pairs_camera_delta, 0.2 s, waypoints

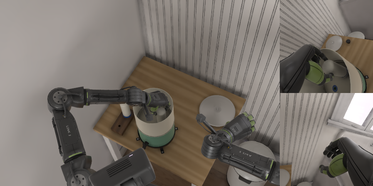R 374 107 1376, 30 0 95, 78 -57 -25, 31, tips 15 24 125, 21 70 125, 4 70 125, -13 70 122, -27 72 109. L 94 81 1639, 9 49 86, -90 41 -14, 23, tips 15 -21 124, 16 -74 125, 6 -44 63, -10 -41 57, -22 -41 52. Base. Camera 1771, -10 -50 -86

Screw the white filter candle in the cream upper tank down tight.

R: position x=+0 y=+0 z=+0 grip=+1 thumb thumb_x=+0 thumb_y=-1 thumb_z=+0 index index_x=+0 index_y=+0 index_z=+0 middle middle_x=+1 middle_y=-1 middle_z=-1 ring ring_x=+0 ring_y=+0 ring_z=+0 little little_x=+0 little_y=+0 little_z=+0 | L: position x=+0 y=+0 z=+1 rotation rx=+1.1 ry=+7.5 rz=+13.5 grip=-15 thumb thumb_x=+2 thumb_y=-23 thumb_z=-6 index index_x=+3 index_y=+24 index_z=-6 middle middle_x=+0 middle_y=-1 middle_z=-1 ring ring_x=+0 ring_y=+0 ring_z=+0 little little_x=+0 little_y=-1 little_z=-1 | base forward=+0 left=+0 turn_left=+0.0
